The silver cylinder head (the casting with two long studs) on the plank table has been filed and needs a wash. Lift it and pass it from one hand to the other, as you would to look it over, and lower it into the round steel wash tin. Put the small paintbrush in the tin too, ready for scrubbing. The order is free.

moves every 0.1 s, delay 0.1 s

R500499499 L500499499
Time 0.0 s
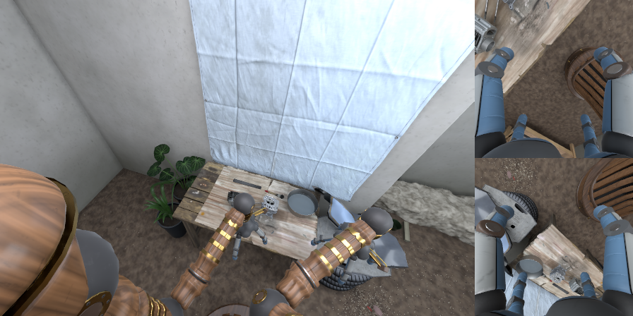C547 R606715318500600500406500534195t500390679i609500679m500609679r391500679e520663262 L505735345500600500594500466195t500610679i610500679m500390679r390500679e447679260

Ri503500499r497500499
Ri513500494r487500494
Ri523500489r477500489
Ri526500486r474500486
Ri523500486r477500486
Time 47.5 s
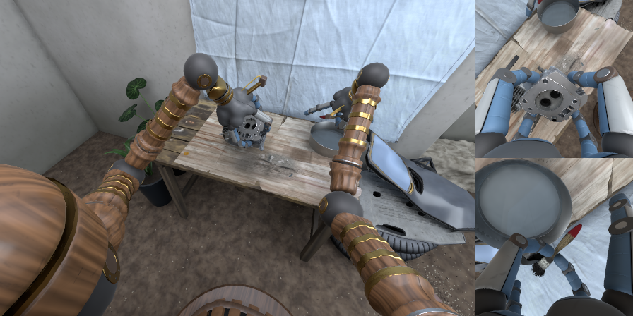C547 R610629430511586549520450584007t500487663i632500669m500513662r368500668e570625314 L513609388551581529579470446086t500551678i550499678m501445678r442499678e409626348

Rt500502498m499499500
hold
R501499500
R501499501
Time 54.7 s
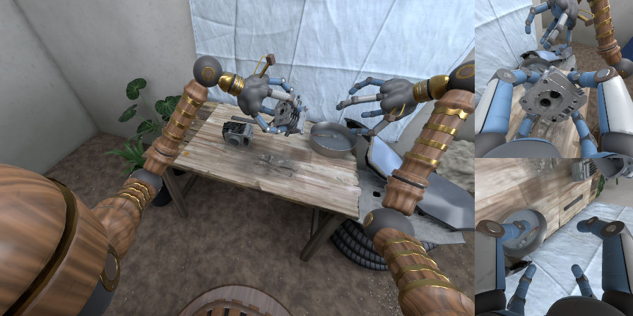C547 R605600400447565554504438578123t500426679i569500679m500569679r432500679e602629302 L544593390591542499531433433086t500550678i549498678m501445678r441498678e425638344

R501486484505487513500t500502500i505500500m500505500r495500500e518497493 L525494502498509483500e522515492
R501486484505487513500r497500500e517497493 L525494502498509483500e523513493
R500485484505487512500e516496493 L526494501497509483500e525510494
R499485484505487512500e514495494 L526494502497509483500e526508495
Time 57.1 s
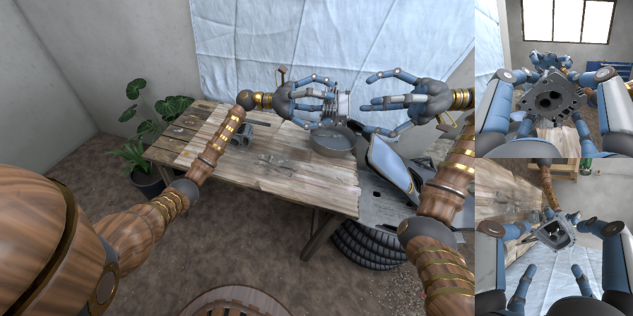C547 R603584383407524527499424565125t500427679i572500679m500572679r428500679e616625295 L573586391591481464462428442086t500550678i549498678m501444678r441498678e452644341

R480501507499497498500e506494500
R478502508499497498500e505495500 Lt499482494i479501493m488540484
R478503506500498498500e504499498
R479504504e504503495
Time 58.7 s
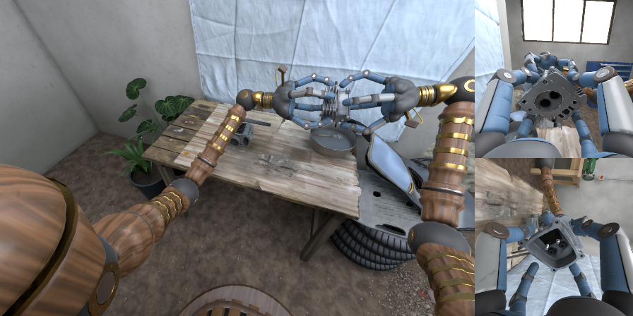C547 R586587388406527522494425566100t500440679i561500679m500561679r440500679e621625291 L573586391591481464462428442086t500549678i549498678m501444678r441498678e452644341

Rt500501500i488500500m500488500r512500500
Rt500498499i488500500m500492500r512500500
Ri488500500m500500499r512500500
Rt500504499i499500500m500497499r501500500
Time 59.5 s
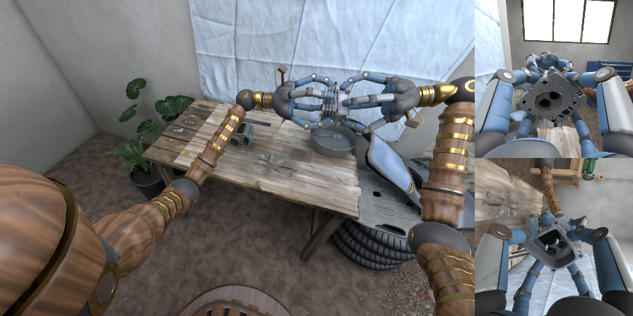C547 R586587388406527522494425566091t500444679i547500679m499555679r461500677e621625291 L572586392591481464462428441086t500549678i549497678m501443678r441497678e452644341

Rm501456482r527500487
hold
Rm501457483
L499499498t499488496i485501496m493531491r530496491
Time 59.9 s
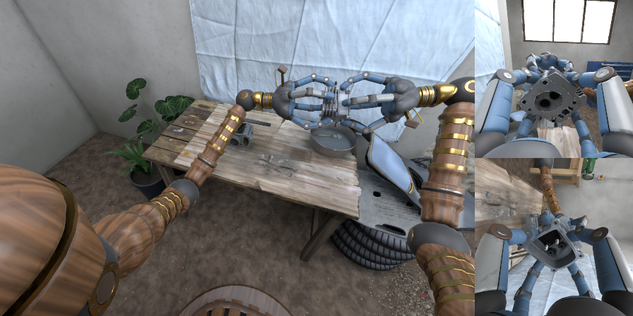C547 R586587388406527522494425566091t500445678i546500678m500555679r461501676e621626291 L572586391591481464462429441086t500549678i549497678m501443678r441497678e452644341

Lt500496499i495500499m497509499r509498499
Rm501456482 Lt500501500i501500500m500500501r499500500
Lt500501500i501500500m500499500r499500500
L500498499t500502500i502500500m500500499r499500500
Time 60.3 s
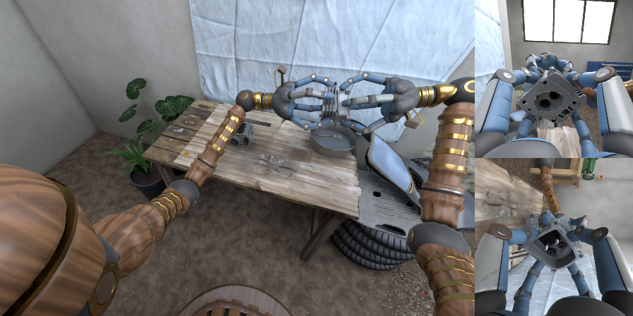C547 R586588388406527522494425566090t500445678i546500678m500555679r461501676e621626291 L572587391591481464462429441089t500549678i550497678m501441679r439496679e452645341

Lt500503500i503500500m501500499r499501500
Lt500509500i509501500m501496500r496502500
Lt500515501i515502501m500490500r489504500
Lt500519501i519502501m500482500r482505500
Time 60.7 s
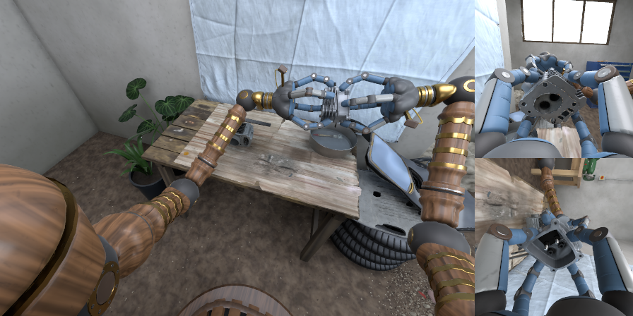C547 R586588388406528522493425566090t500445678i546500678m499555679r461500676e621625291 L573586391591480464461429442096t500553678i553497678m500438679r436496679e452644341

Lt500516501i517502501r483504500
Li511501500m500492500r493501500
Lm500501500r501500500
L497500500r505499500
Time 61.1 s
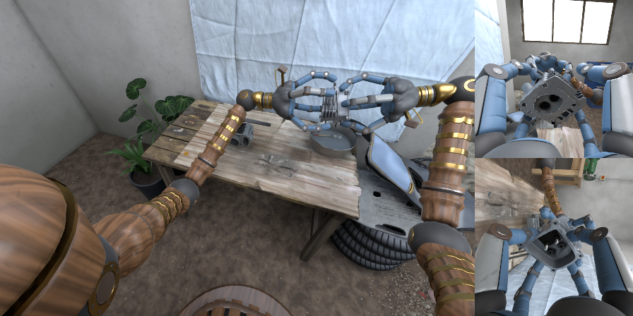C547 R586588388407528522493425566090t500445678i546500678m499555679r461500676e621625291 L573586391591480464461429442132t500573679i573500679m501422679r419501679e452644341

Ri466501484m502457481r527502487 L489501503t500501500r505499500
L479503507
L468505511500500501500r502500500
L459505513501500502500
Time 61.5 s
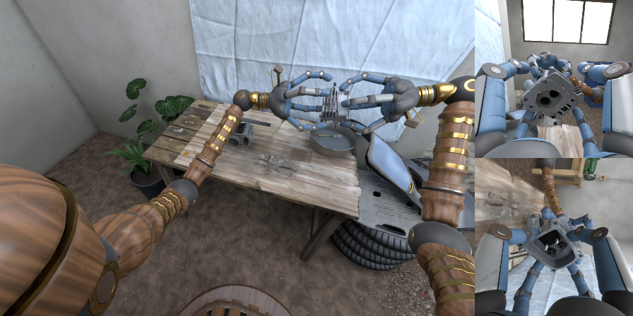C547 R586588388407528522493425566090t500445678i546500678m499555679r461500676e621625291 L566588394591481464462428442130t500575679i575500679m501425679r424500679e448645340

R500499501501499498500e504492502 L452503513502500505500
R502501503502497494500e510484503 L448500511503500508500
R504502505503495491500e515476505 L446495508505500512500
R504504507504494488500e517471506 L447493505506501515500e464478516
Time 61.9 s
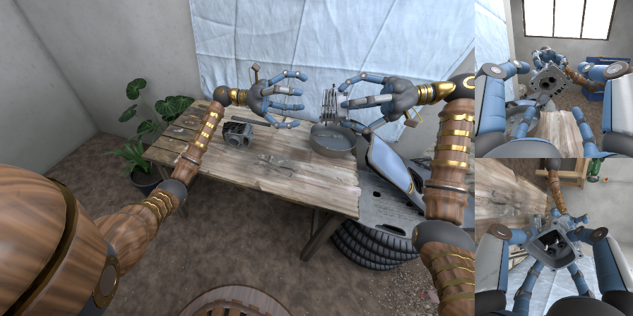C547 R587589389408534519485425564090t500445678i546500678m499555679r461500676e625619292 L545590400593490464469427439130t500575679i575500679m501425679r425500679e436643342

R505505508504494485500e519465505 L447491505507501516500e464473517
R505506508505494484500e520462504 L446491505507501516500e466471516
R506506508505494485500e518461504 L447492505506501516500
R506506508505493485500e511464507 L449492505506501516500
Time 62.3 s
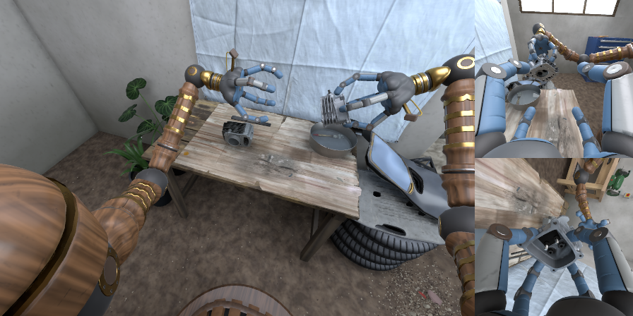C547 R589594393417554513462427557090t500445678i546500678m499555679r461500676e634603294 L521587402592516464486428432130t500575679i575500679m501425679r425500679e420632348

R506506508505493484500e505467509 L453492504506501515500
R504506508504494484500e504468508 L460493503505501513500
R505506508504494484500e501471508 L471495502504500509500
R506506508505494485500e497477511 L482497501502500506500
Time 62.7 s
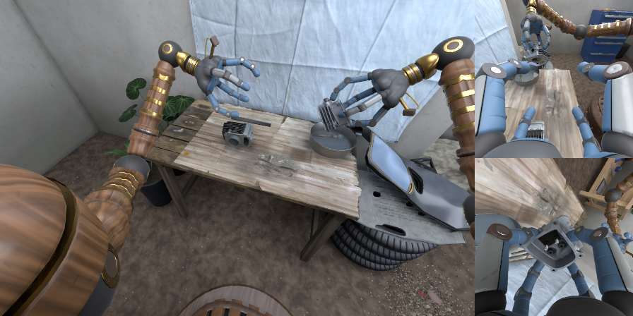C547 R592598397430571509441435548090t500445678i546500678m499555679r461501676e636593296 L504586405587535466499431427130t500575679i575500679m501425679r425500679e412623351

R505506508505493485500e494481511 L492498500
R505506507505493484500t500528491i466502484m502456481r526502488e494483510
R505505507505494484500e494484510
R504506508504494484500e493484509 L501498498501500500500
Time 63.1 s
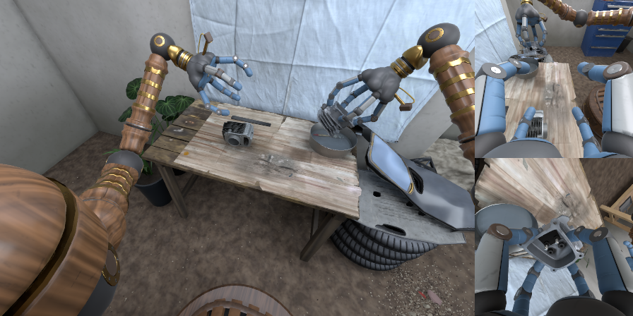C547 R595603401448585508422449537090t500445678i546500678m500555679r461501676e635584299 L498585405585540466502433426130t500575679i575500679m501425679r425500679e409620351

R504506508504493484500
R504506507505493484500
R505506507505493484500
R505507507505493485500
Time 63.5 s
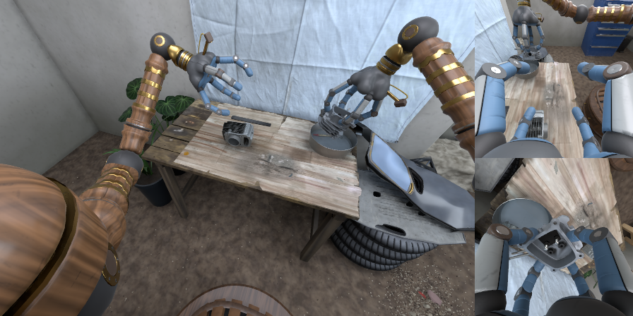C547 R597608405471595509408469525090t500445678i546500678m500555680r461501677e633578302 L499585405585540467502433426130t500575679i575500679m501425679r425500679e409620351

R504506508505493485500
R504506508505494484500
R504506507505494484500
R504506506504493484500
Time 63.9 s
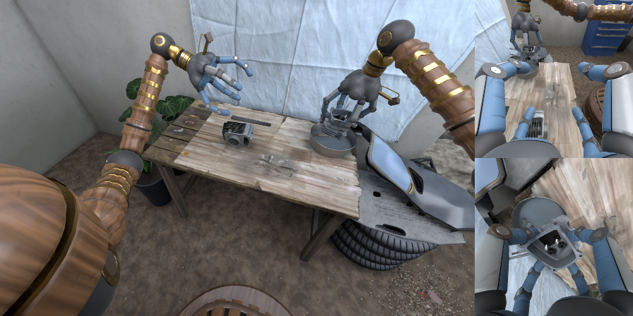C547 R600614410497599515401495512090t500446678i546501678m500556680r461502677e631575304 L499585405585540467502433426130t500575679i575500679m501425679r425500679e409620351

R504505506504494486500t500526491i465502483m502456481
R503504505504495488500
R503503503503496491500
R502500501502498495500
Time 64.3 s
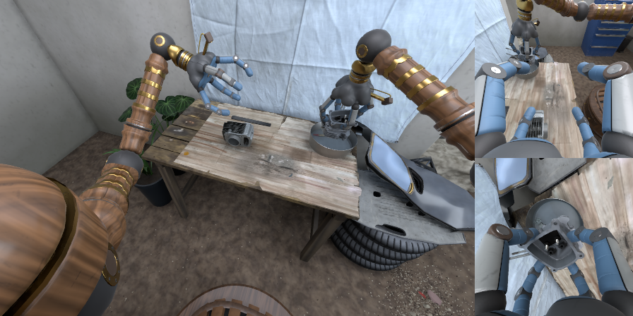C547 R602617413514597520401514504090t500446678i546501678m500556680r461502677e630574305 L499585405585540467502433426130t500575679i575500679m501425679r425500679e409620351

R501498500501499498500
hold
hold
hold
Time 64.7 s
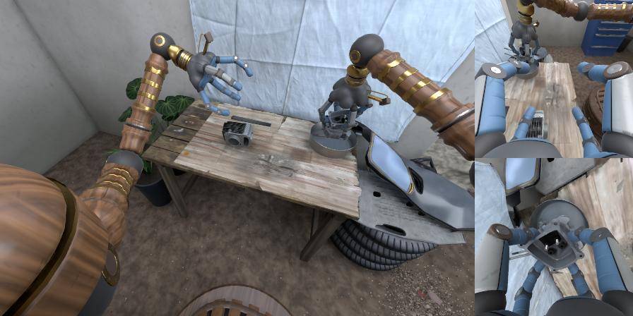C547 R603618414519596521402519502090t500446678i546501678m500556680r461502677e630574305 L499585405585540467502433426130t500575679i575500679m501425679r425500679e409620351

hold
hold
hold
L501498498
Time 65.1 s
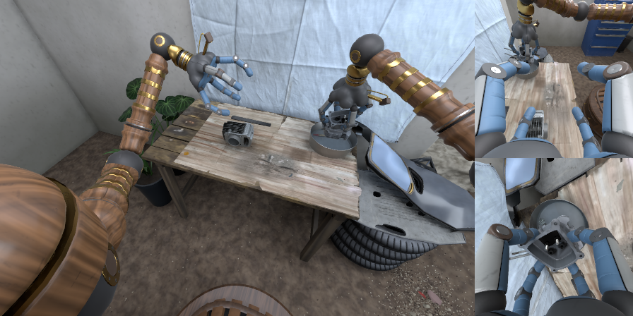C547 R603618414519596521402519502090t500446678i546501678m500556680r461502677e630574305 L499585405585540467502433426130t500575679i575500679m501425679r425500679e409620351

hold
hold
R500498498i465503483m501456480e499497501
R500505498
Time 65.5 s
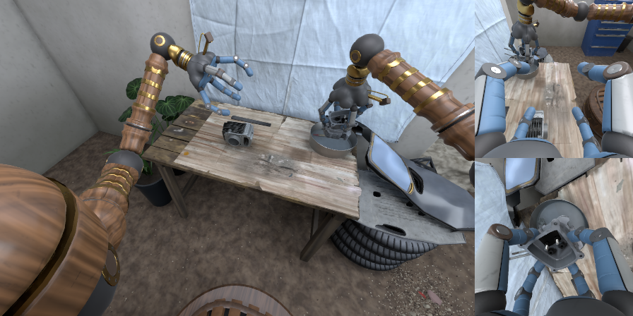C547 R603618414518596521402519502090t500446678i546501678m500556680r461502677e630574305 L499585405585540467502433426130t500575679i575500679m501425679r425500679e409620351

R501512499501500500500
R501518499
R501520499501501500500 L501499499
R500520499
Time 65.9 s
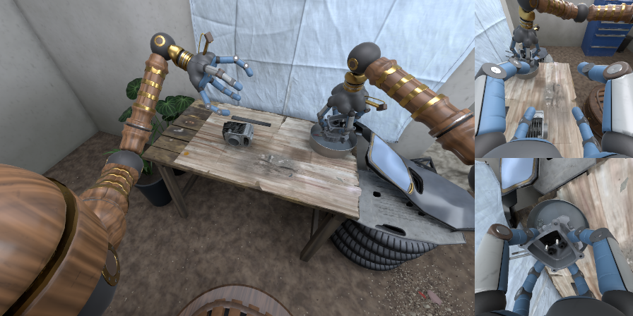C547 R603626414519596522402519502090t500446678i546502678m500556680r461502677e631579304 L499585405585540467502433426130t500575679i575500679m501425679r425500679e409620351

R499519498
R500514498
R500510498
R500507499
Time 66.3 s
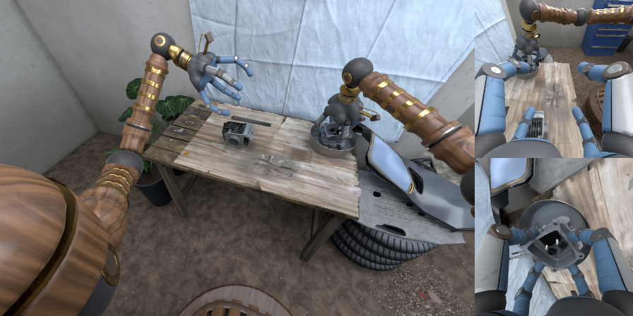C547 R603635414519596522402519503090t500446678i546502678m500556680r461502677e631584303 L499585405585540467502433426130t500575679i575500679m501425679r425500679e409620351

R500505499
R500505499e499502500
R500505498e499500501
R500501498e499501500
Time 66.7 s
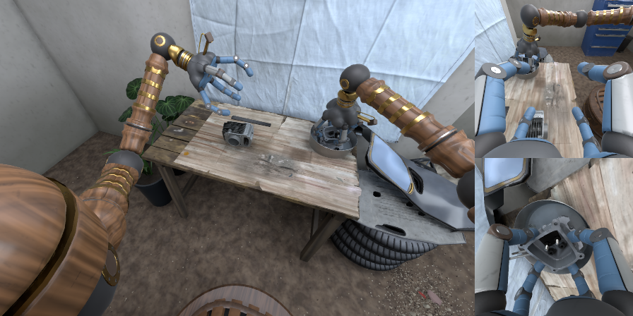C547 R603639414519596522402519503090t500446678i546502678m500556680r461502677e631585303 L499585405585540467502433426130t500575679i575500679m501425679r425500679e409620351

hold
R500498499
hold
Rt500519495i473502489m501465486r519500492
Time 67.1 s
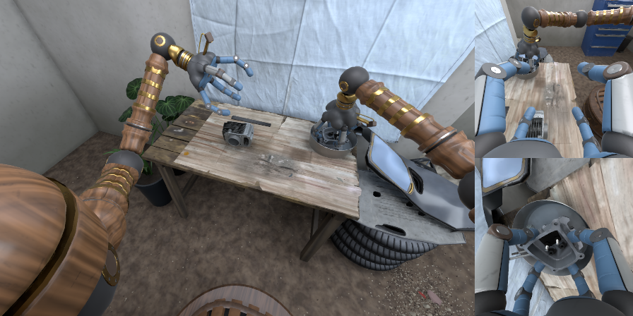C547 R603639414519596523402519503090t500447678i546502678m500556680r461502677e631585303 L499585405585540467502433426130t500575679i575500679m501425679r425500679e409620352

Rt500506499i490501497m500487497r507500498
Rt500499500i501500500m500501500r499500500
Rt500499500i501500500m500502500r499500500
Rt500498500i501500500m500502500r498500500
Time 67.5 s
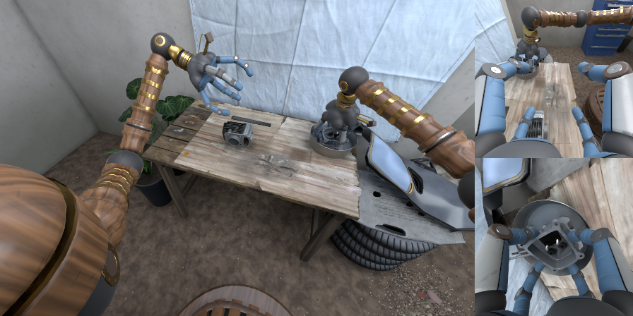C547 R603639414519596523402519503092t500445678i548502679m499557680r460503677e631585303 L499585405585540467502433426130t500575679i575500679m501425679r425500679e409620352

Rt500498500i501500500m500503500r498500500
Rt500494500i507499500m500505500r492499500
Rt500491500i514498500m500506499r483498501
Rt500493500m500503499r483498501
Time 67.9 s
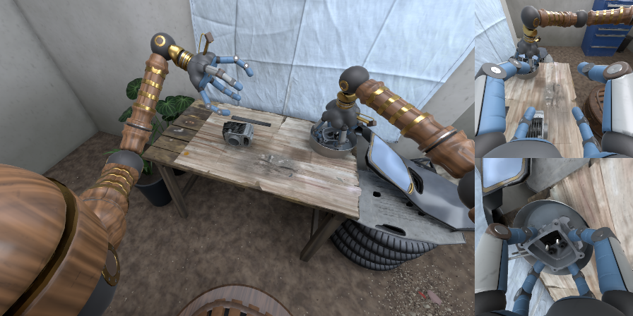C547 R603639414519596522402519503097t500443678i550502679m499560680r457503677e631585303 L499585405585540467502433426130t500575679i575500679m501425679r425500679e409620352

Rt500498500i507499500m500500499r487498501
R500498498t500502501r493499501
R499491497
R498483495
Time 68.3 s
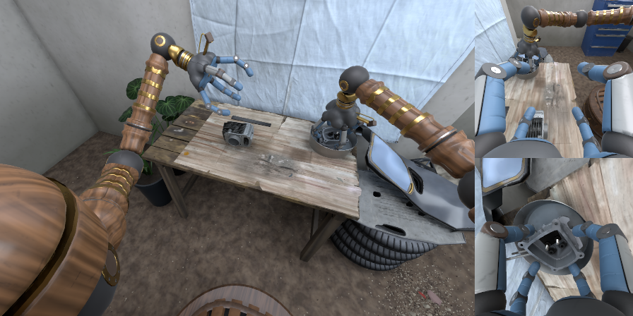C547 R603639414519596522402519503105t500437678i562501679m499562679r440500678e631585303 L499585405585540467502433426130t500575679i575500679m501425679r425500679e409620352

R496476493
R495472492i500499500
R496468489
R497466486
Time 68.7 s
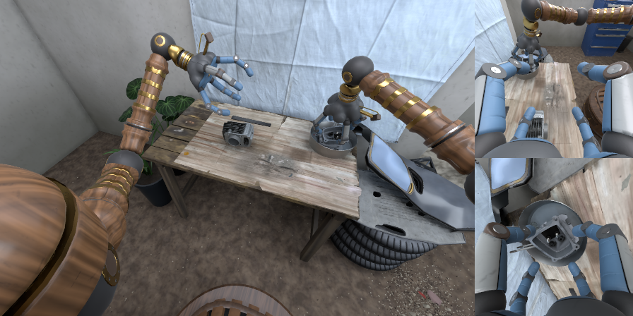C547 R601629412519596523402519503104t500439679i562500679m499562679r439500679e632581303 L499585405585540467502433426130t500575679i575500679m501425679r425500679e409620352

R499461483e507481496
R499459480e508478495
R499461482e507476495
R499467485e507472495
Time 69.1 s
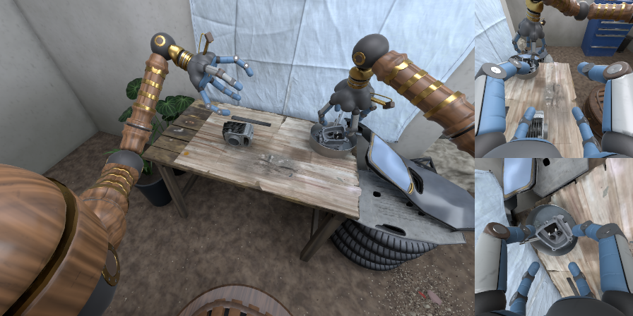C547 R600611404519595523402519503104t500439679i562500679m499562679r439500679e637570300 L499585405585540467502433426130t500575679i575500679m501425679r425500679e409620352

R499476488e504476496
R499484492e503481496
R500492496e501489498
hold
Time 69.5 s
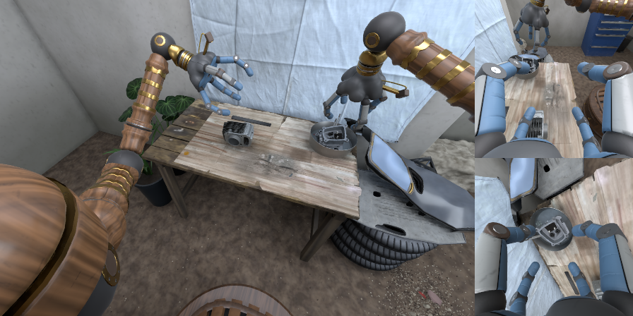C547 R600602400519596523402519503104t500439679i562500679m499562679r439500679e639562298 L499585405585540467502433426130t500575679i575500679m501425679r425500679e409620352

hold
hold
hold
hold
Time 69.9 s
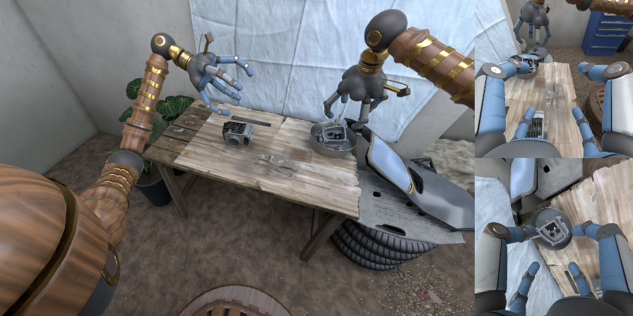C547 R600602400519596522402519503104t500439679i562500679m499562679r439500679e639561297 L499585405585540467502433426130t500575679i575500679m501425679r425500679e409620352

R501499499
R502499499
hold
hold
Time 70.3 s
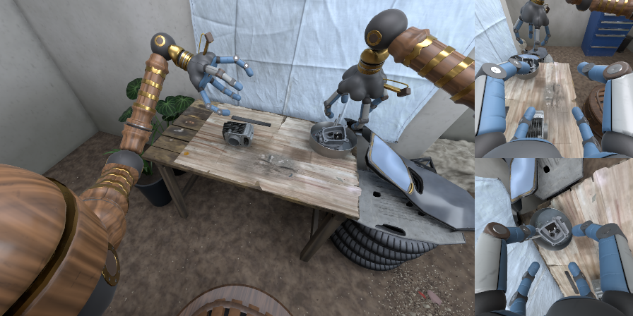C547 R600602400519596522402519503104t500439679i562500679m499562679r439500679e639561297 L499585405585540467502433426130t500575679i575500679m501425679r425500679e409620352

hold
hold
hold
hold
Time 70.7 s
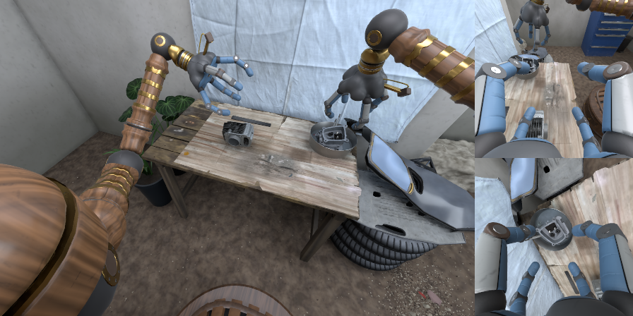C547 R600602400519596522402519503104t500439679i562500679m499562679r439500679e639561297 L499585405585540467502433426130t500575679i575500679m501425679r425500679e409620352

hold
hold
hold
hold
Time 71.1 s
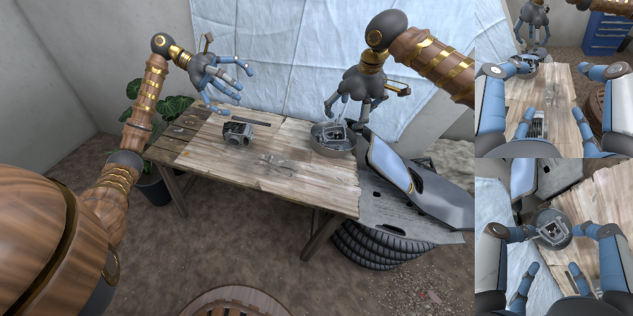C547 R600602400519596522402519503104t500439679i562500679m499562679r439500679e639561297 L499585405585540467502433426130t500575679i575500679m501425679r425500679e409620352

hold
hold
hold
hold
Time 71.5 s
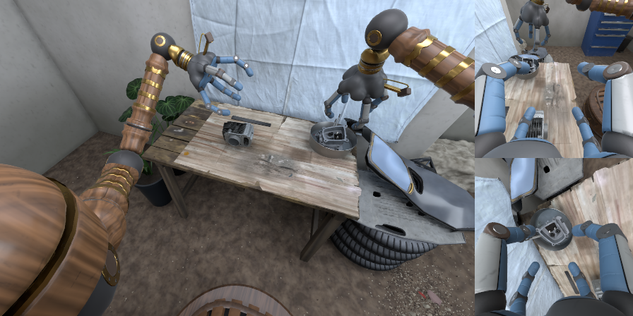C547 R600602400519596522402519503104t500439679i562500679m499562679r439500679e639561297 L499585405585540467502433426130t500575679i575500679m501425679r425500679e409620352

hold
hold
hold
hold
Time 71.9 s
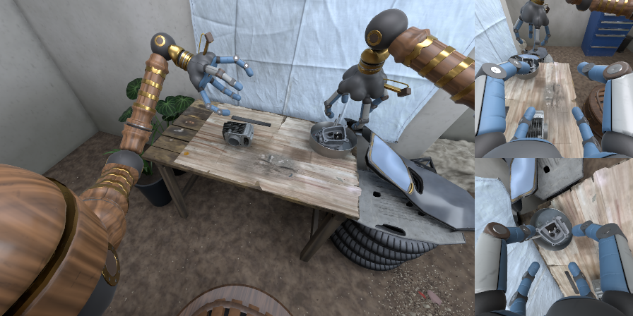C547 R600602400519596522402519503104t500439679i562500679m499562679r439500679e639561297 L499585405585540467502433426130t500575679i575500679m501425679r425500679e409620352

done
